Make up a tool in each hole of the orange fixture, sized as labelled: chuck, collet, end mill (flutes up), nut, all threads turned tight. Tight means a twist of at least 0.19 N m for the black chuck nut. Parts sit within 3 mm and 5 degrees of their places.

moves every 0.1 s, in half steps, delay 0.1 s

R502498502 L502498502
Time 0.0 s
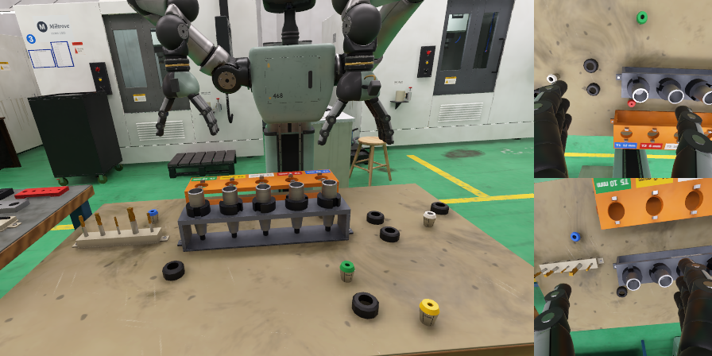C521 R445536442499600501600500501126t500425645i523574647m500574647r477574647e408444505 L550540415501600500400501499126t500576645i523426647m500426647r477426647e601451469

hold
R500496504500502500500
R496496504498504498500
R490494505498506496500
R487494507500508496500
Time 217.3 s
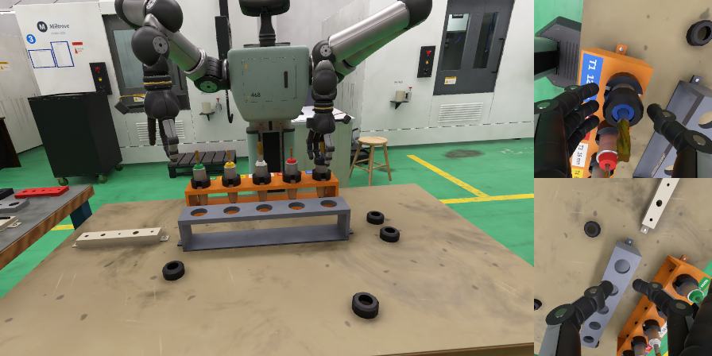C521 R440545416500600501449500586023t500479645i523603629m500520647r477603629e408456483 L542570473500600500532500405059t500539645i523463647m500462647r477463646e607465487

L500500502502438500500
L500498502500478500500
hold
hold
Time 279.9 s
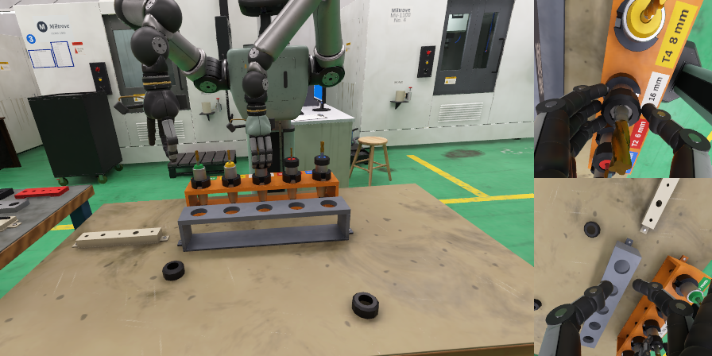C521 R440545416500600501449500586023t500479645i523603629m500520647r477603629e408456483 L492570471501600500470500595050t500533645i523472646m500466647r477473646e545443490

L502498502500388500500m500497499
L504500504500388500500
L502500504502388500500m500502500
L502498502502390500500e516522480
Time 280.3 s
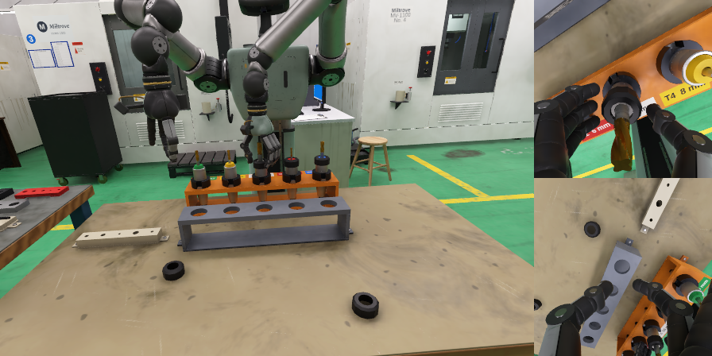C521 R440545416500600501449500586023t500479645i523603629m500520647r477603629e408456483 L492570471500600500408500540060t500538645i523464646m500461646r477463646e550447484

L502498502500388500500
L502500504500390500500
L502500504500390500500
L502500502500386500500e512524483
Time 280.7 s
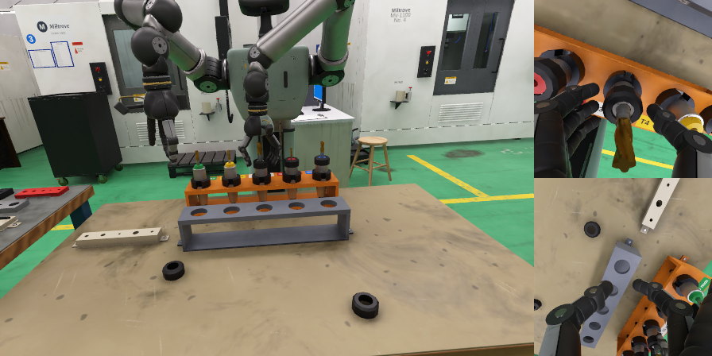C521 R440545416500600501449500586023t500479645i523603629m500520647r477603629e408456483 L492570471500600501409500459059t500539645i523463646m500463646r477463646e554452480

L502500502502388500500
L502498502502388500500
L502498502500388500500e509524485
L502500502500390500500
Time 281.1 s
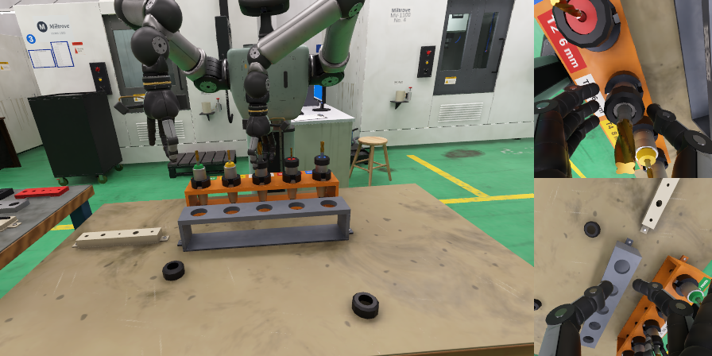C521 R440545416500600501449500586023t500479645i523603629m500520647r477603629e408456483 L492570471499600501472500404058t500539645i523463646m500463646r477463646e558458476

L502500504502388500500
L502498504502388500500e507524487
L500498502500388500500
L502500502500390498500
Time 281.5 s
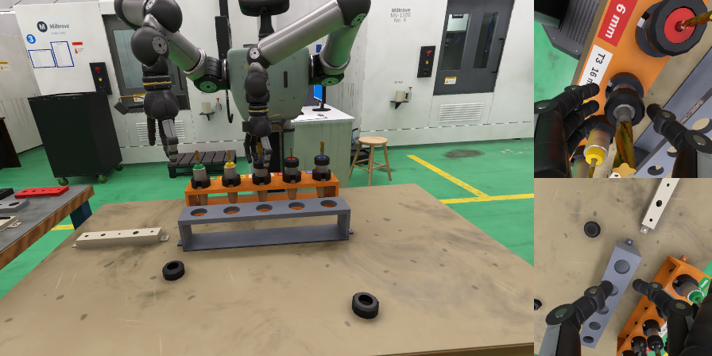C521 R440545416500600501449500586023t500479645i523603629m500520647r477603629e408456483 L492570471499600500553501415058t500539645i523463646m500463646r477463646e560463473

L502500502500390500500e505524487
L502498502500388500500
L502498502500388500500
L502500502502388500500e503522492
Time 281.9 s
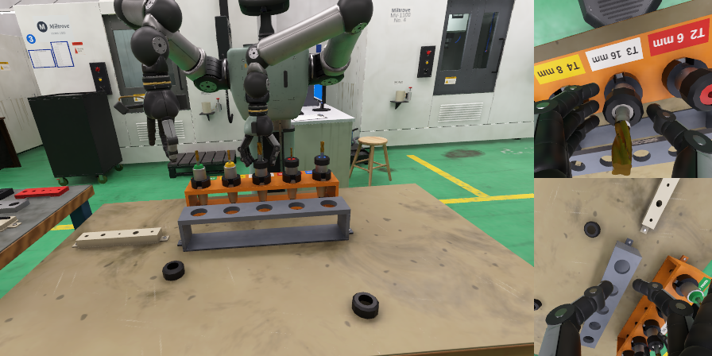C521 R440545416500600501449500586023t500479645i523603629m500520647r477603629e408456483 L492570471500600499596500473058t500539645i523463646m500463646r477463646e561468470

L502500502502390500500
L502498502500396500500e498496502
L502498502500436500500
L502498504500476500500
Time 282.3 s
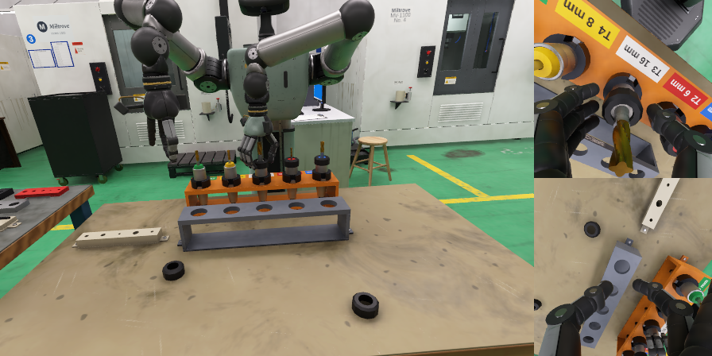C521 R440546416500600501449500586023t500479645i523603629m500520647r477603629e408456483 L492570471500600500579500561058t500539645i523463646m500463646r477463646e561471469

hold
hold
Lt500498500i500501500m500502500r500501500
L500498502500502500500t500495500i500505500m500505500r500505500
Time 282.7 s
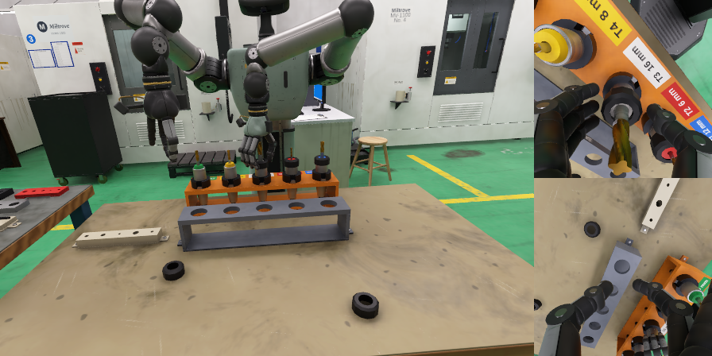C521 R440545416500600501449500586023t500479645i523603629m500520647r477603629e408456483 L492570471500600500572500569058t500539645i523463646m500463646r477463646e561470469

hold
Lt500495500i500505500m500505500r500505500
L502498502498502500500t500495500i500504500m500505500r500504500
Lt500495500i500504500m500505500r500504500
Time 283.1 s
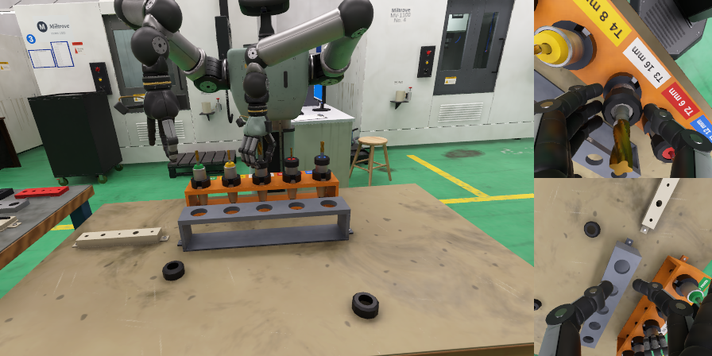C521 R440545416500600501449500586023t500479645i523603629m500520647r477603629e408456483 L492570471500600500573500569049t500534645i523468646m500468646r477468646e561470469

L502500504500506500500t500496499i500501500m500502500r500501500
L502500504500516500500t500488497i500505499m500506499r500505499
L502498502500554500500t500480494i500508498m500511497r500508498
L502498502500592500500t500483495e497478508
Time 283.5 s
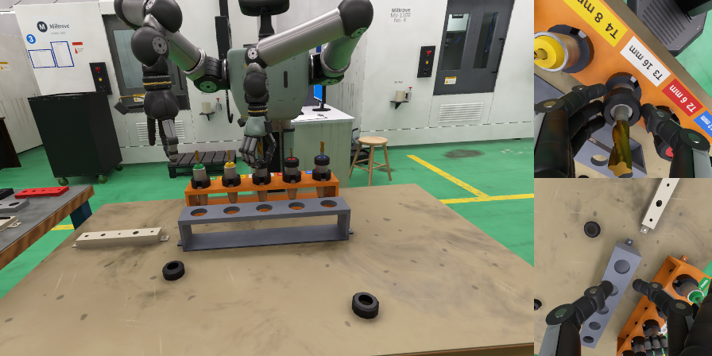C521 R440545416500600501449500586023t500479645i523603629m500520647r477603629e408456483 L492570471500600500580500560044t500530644i523472646m500468647r477472646e561470469

L500498500500608502500t500485496i500506499m500514497r500506499
L498498502498612502500t500488497i500502500m500511498r500503500e493474513
L496496502498612502500t500490498i500500501m500510499r500501501
L496496502500612500500t500492499i500499501m500508499r500500501
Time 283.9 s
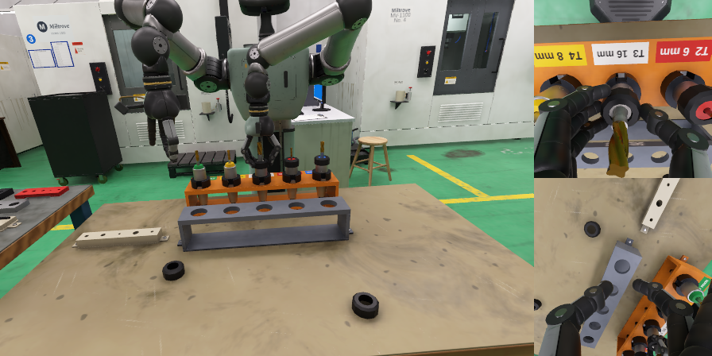C521 R440545416500600501449500586023t500479645i523603629m500520647r477603629e408456483 L492570471500600499600500494043t500529644i523477645m500468646r477476645e560465472

L496498504500612500500t500493499i500498501r500499500e489478513
L496498504500614500500t500495499m500506499r500498500
L499498506500612502500t500496499i500498500
L498498504500612502500t500496499m500505499e489476515
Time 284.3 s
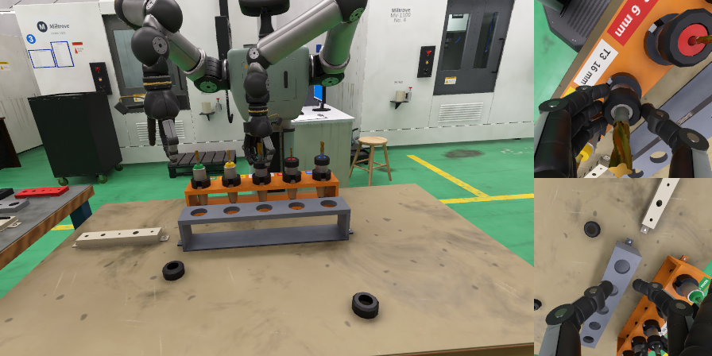C521 R440545416500600501449500586023t500479645i523603629m500520647r477603629e408456483 L492570471500600500553500415044t500531645i523475646m500469647r477474646e558460475

L498498504500614502500
L499498506498614500500t500493499m500505499
L499498506498614500500t500491498i500501500m500506499r500501500e482474518
L500498504500614500500
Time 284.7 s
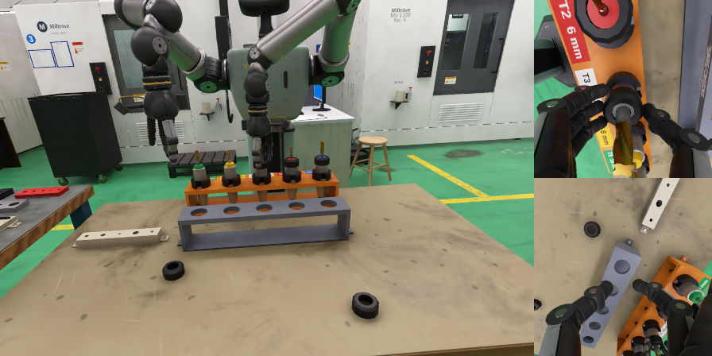C521 R440545416500600501449500586023t500479645i523603629m500520647r477603629e408456483 L492570471500600500481500402045t500532645i523474646m500469647r477474646e556455478

L500498504500612500500
L500498504500612502500e484478520
L501498506500612502500t500493499
L502496504498614500500t500494499
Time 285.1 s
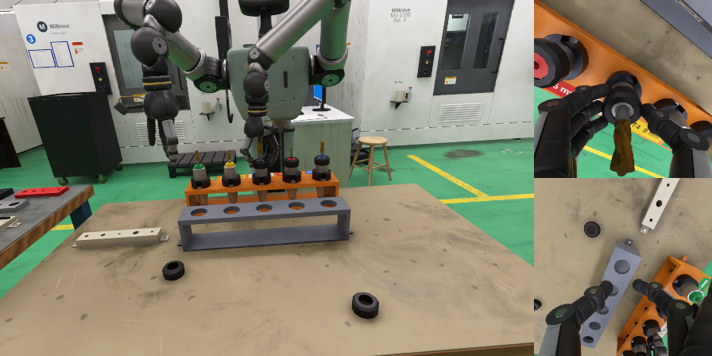C521 R440546416500600501449500586023t500479645i523603629m500520647r477603629e408456483 L492570471500600501409500458044t500530645i523475646m500469647r477475646e551449482

L502496504498614500500m500506499r500499500
L500498502498612500500t500495499i500499500e478480522
L500498502498610500500m500505499
L500498502500612500500t500496499e487490511
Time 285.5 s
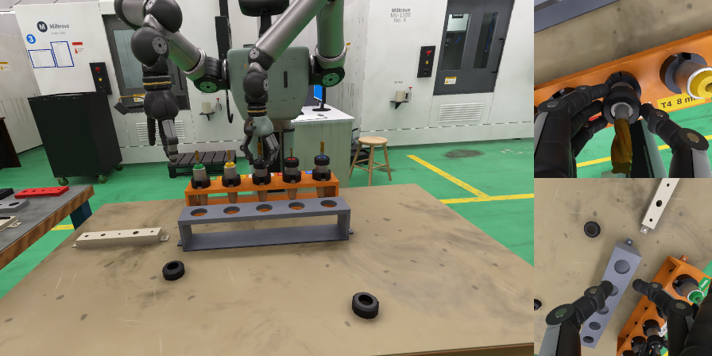C521 R440545416500600501449500586023t500479645i523603629m500520647r477603629e408456483 L492570471501600500409501541044t500530645i523474646m500468647r477474646e547445487

L500498500500614500500m500507499e494496503
L500498500500612502500e504502496
L502498502498612502500
L500498502498604500500m500508498
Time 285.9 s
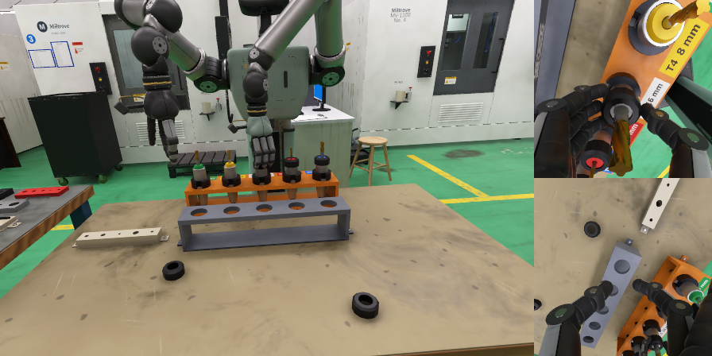C521 R440545416500600501449500586023t500479645i523603629m500520647r477603629e408456483 L492570471500600501471500596045t500530645i523474646m500467647r477474646e545443489

L500498502498564500500t500495499i500501500m500508499
L500498502500524500500t500494499r500501500
hold
hold
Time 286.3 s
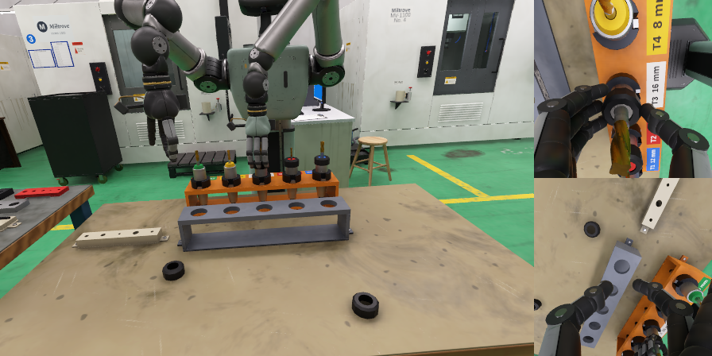C521 R440545416500600501449500586023t500479645i523603629m500520647r477603629e408456483 L492570471501600500511500599045t500530645i523474646m500468647r477474646e543441491

Lt500496499m500506499
L500498502500496500500t500498500m500502500
L500498502500492500500t500501500i500499500m500499500r500499500
L502498502500482500500
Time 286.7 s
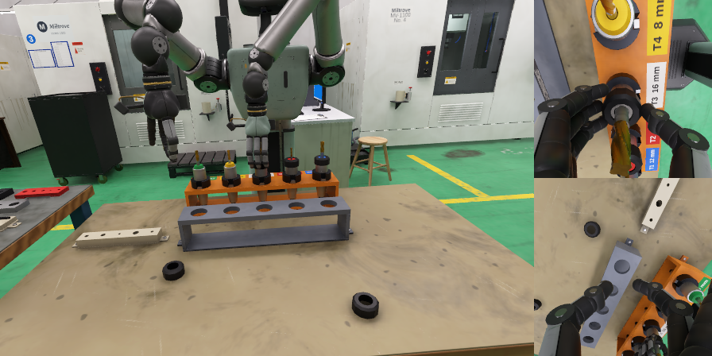C521 R440545416500600501449500586023t500479645i523603629m500520647r477603629e408456483 L492570471501600500509500600046t500531645i523474646m500468647r477474646e543442491

L502498502500446500500t500501500i500498500m500499500r500498500
L502498502500408502500t500501500i500498500m500499500r500498500
L504500502500390502500t500503500i500496500m500497500r500496500
L504500502502386500500t500507500i500491501m500493500r500492501
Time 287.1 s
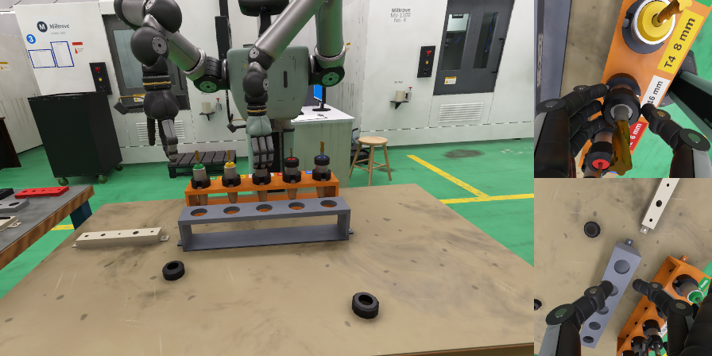C521 R440545416500600501449500586023t500479645i523603629m500520647r477603629e408456483 L492570471500600500460500592049t500532645i523472646m500466647r477472646e546444488

L502500502502386500500m500494500r500491501
L502500504500388500500i500494500m500497499e516522478
L502498504500386500500i500497500m500501500
L502498504502388500500i500498500m500502500
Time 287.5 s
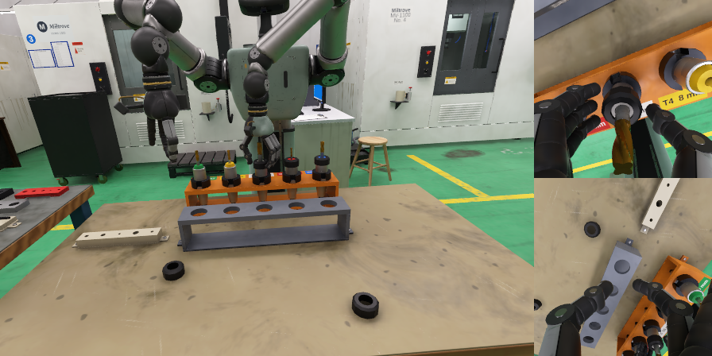C521 R440545416500600501449500586023t500479645i523603629m500520647r477603629e408456483 L492570471500600500404500529060t500538645i523464647m500461647r477464647e551449483

L502500502502386500500
L502500502500386500500e512524483
L502500502500386498500
L502498504502388498500
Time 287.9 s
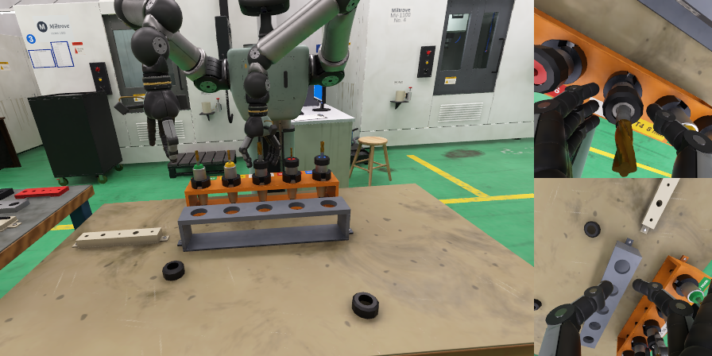C521 R440546416500600501449500586023t500479645i523603629m500520647r477603629e408456483 L492570471500600500416500446059t500539645i523463647m500462647r477463647e555454478

L502498504500388500500e514526482
L502500502500386500500
L502500502500386500500e511524485
L502500502500386500500
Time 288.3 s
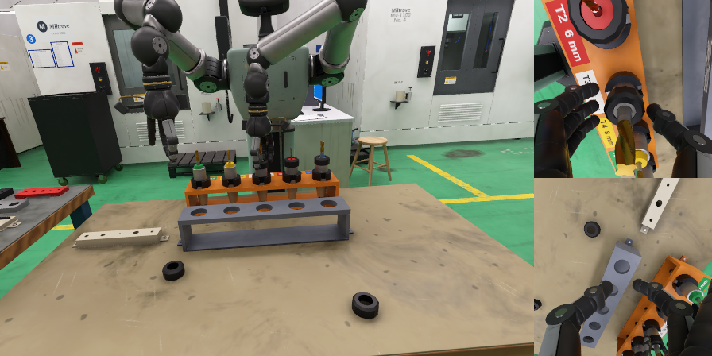C521 R440545416500600501449500586023t500479645i523603629m500520647r477603629e408456483 L492570471500600500486500401059t500539645i523463647m500462647r477463647e558460475

L502498502500386500500
L502498502502386500500e507526487
L502500502502388500500
L502500502500394500500
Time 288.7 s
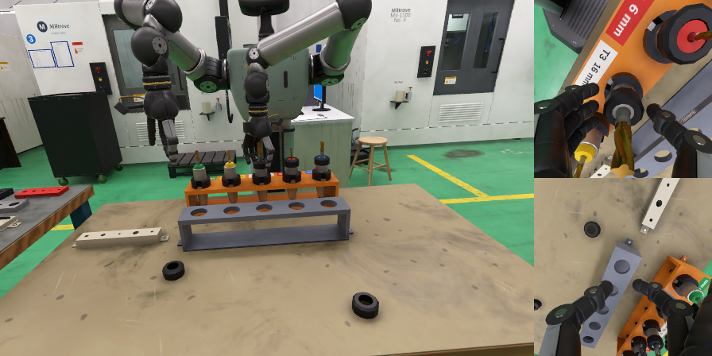C521 R440545416500600501449500586023t500479645i523603629m500520647r477603629e408456483 L492570471500600500566500425059t500539645i523463647m500462647r477463647e560465472

L502500504500434500500
hold
L500498502
hold
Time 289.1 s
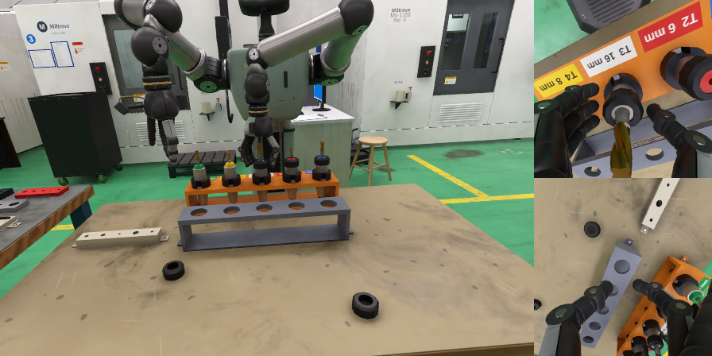C521 R440545416500600501449500586023t500479645i523603629m500520647r477603629e408456483 L492570471500600500590500457059t500539645i523463647m500462647r477463647e561469470

L502498502t500498500i500502500m500502500r500502500
Lt500495500i500505500m500505500r500505500
Lt500491500i500509500m500509500r500509500
Lt500489500i500511500m500511500r500511500
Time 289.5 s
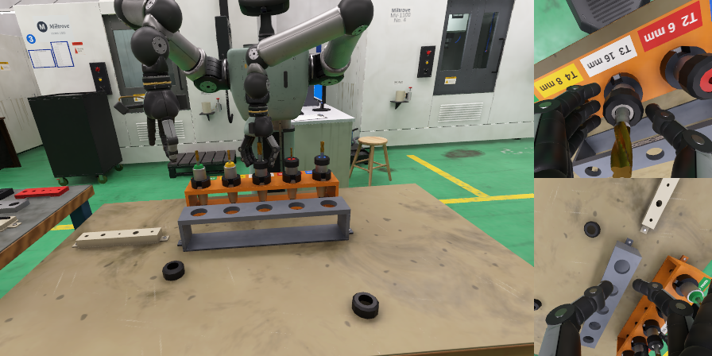C521 R440545416500600501449500586023t500479645i523603629m500520647r477603629e408456483 L492570471500600500590500457053t500536645i523466647m500465647r477466647e561469470

L502498502t500498500i500501500m500501500r500501500
Lt500493498i500502499m500504499r500502499
L502498502500502500500t500484495i500506498m500509497r500506498
L504498502500506500500t500476492i500512497m500514496r500512497
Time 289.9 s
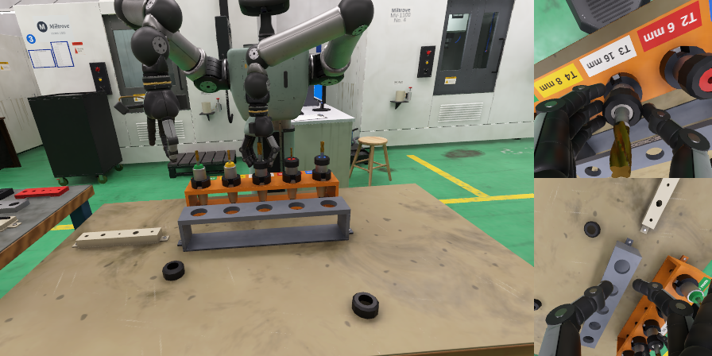C521 R440545416500600501449500586023t500479645i523603629m500520647r477603629e408456483 L492570471500600500590500456045t500531645i523472646m500469647r477472646e561469470

L502498502500516500500
L500498502498552500500t500476492i500508498m500519495r500510497e495484507
L500498502498588500500m500520495
L500496502500602500500i500506499r500510498
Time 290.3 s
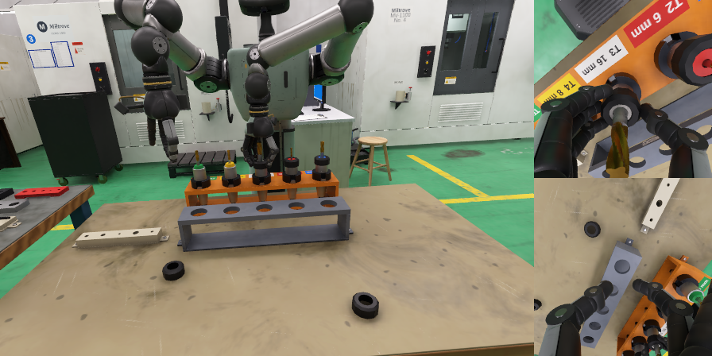C521 R440545416500600501449500586023t500479645i523603629m500520647r477603629e408456483 L492570470500600500574500433042t500528644i523479645m500468647r477476645e561467471

L498496502500606500500e489476513
L498496502498608500500
L496496504498606500500
L496496504500606500500e485476514
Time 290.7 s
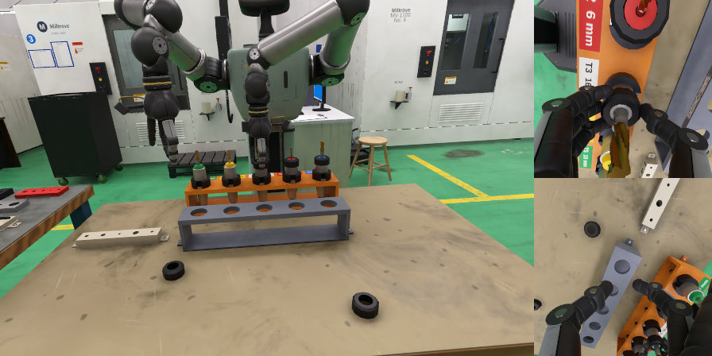C521 R440545416500600501449500586023t500479645i523603629m500520647r477603629e408456483 L492570470500600500503500400042t500528644i523479645m500468647r477477646e559462473

L496496504500606502500
L496496504498606502500
L497496506498608500500e483476516
L497496506498608500500
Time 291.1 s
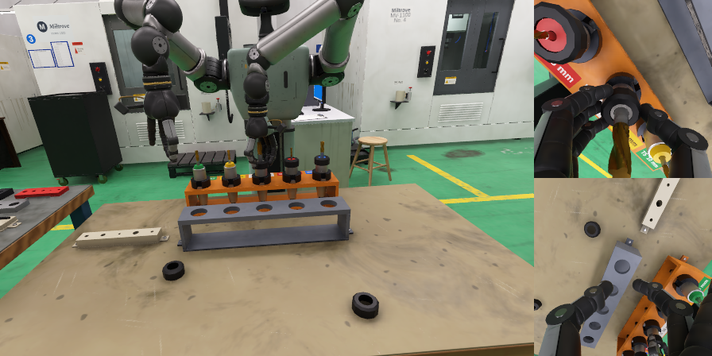C521 R440545416500600501449500586023t500479645i523603629m500520647r477603629e408456483 L492570470500600501430500428042t500528644i523479645m500468647r477477646e556457476

L497496506500602502500
L499496506500580502500e489482513
L499496506498556502500
L499496506498544502500
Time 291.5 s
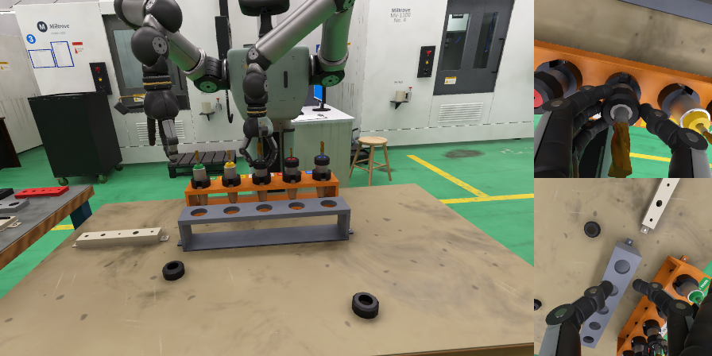C521 R440545416500600501449500586023t500479645i523603629m500520647r477603629e408456483 L491570470501600501401501487042t500528644i523479645m500468647r477477646e553453480

L501496506500542502500
L501496506500542500500
L501496506500542500500
L501496506500540502500
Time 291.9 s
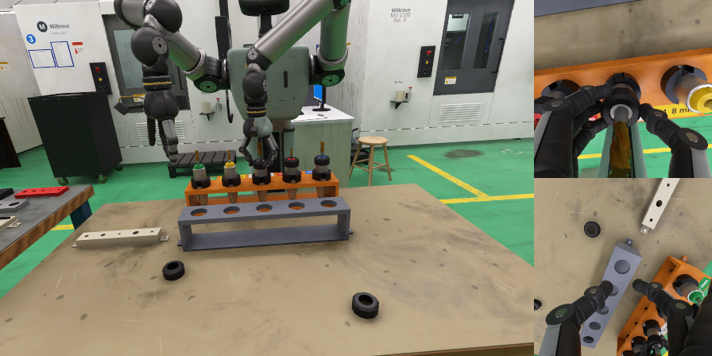C521 R440546416500600501449500586023t500479645i523603629m500520647r477603629e408456483 L491570470501600500402501519042t500528644i523479645m500468647r477477646e551451481

L501496506500540502500
L501496506500542502500t500478492
L501496506500542502500e493488511
L501496506500542502500
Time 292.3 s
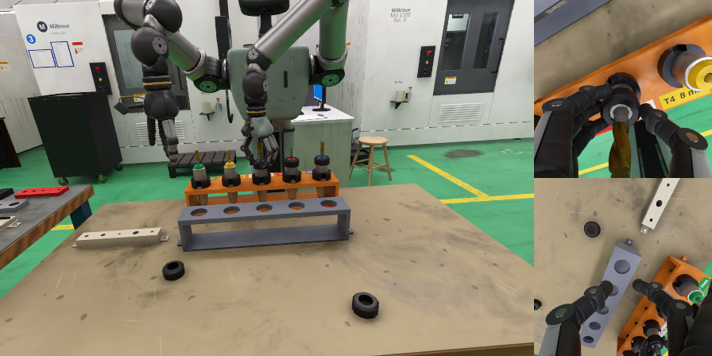C521 R440545416500600501449500586023t500479645i523603629m500520647r477603629e408456483 L491571471501600500412501548042t500528644i523479645m500468647r477477646e550449483

L501494506500542502500
L501496506500540502500
L501496506500542500500
L501494506500542500500
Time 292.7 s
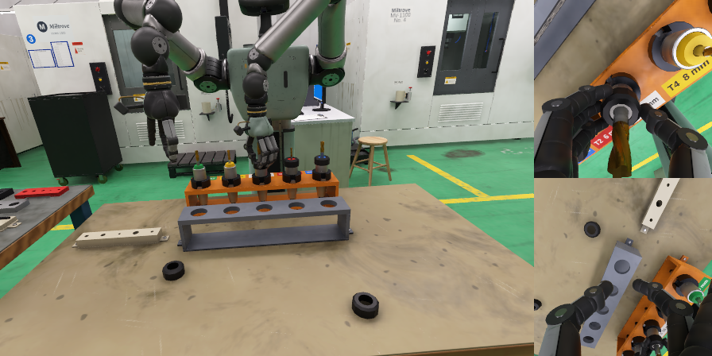C521 R440545416500600501449500586023t500479645i523603629m500520647r477603629e408456483 L491571471501600500432500573042t500528644i523479645m500468647r477477646e548447485

L501496506500540502500
L500496504500530502500
L500496504500520502500
L502498502500500500500
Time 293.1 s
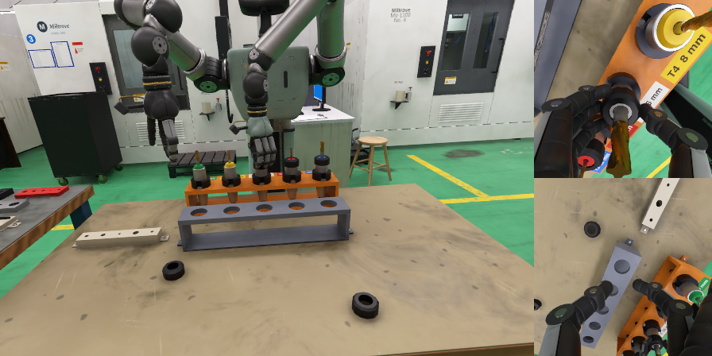C521 R440545416500600501449500586023t500479645i523603629m500520647r477603629e408456483 L492571471501600500452501588042t500528644i523478646m500468647r477477646e547445487

hold
hold
hold
hold
Lt500480494i500507498m500518496r500508497
